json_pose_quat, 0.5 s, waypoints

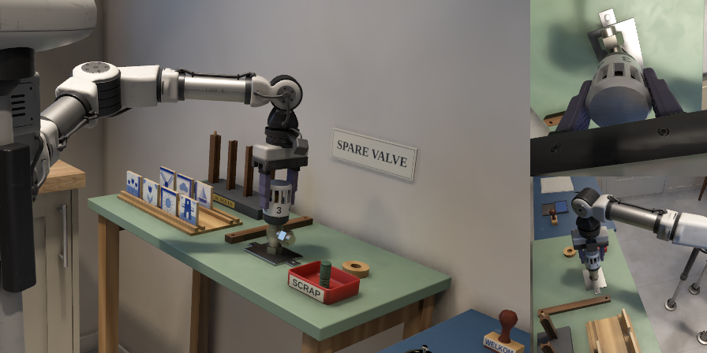R 784 -197 121, 0 -1 -100, -91 42 0, 57. Camera -400 -751 521, 87 43 -26, 46 -89 6
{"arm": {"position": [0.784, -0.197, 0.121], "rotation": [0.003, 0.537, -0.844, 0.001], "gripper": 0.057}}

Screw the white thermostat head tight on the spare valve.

{"arm": {"position": [0.786, -0.197, 0.121], "rotation": [0.000, 0.003, -1.000, 0.005], "gripper": 0.047}}
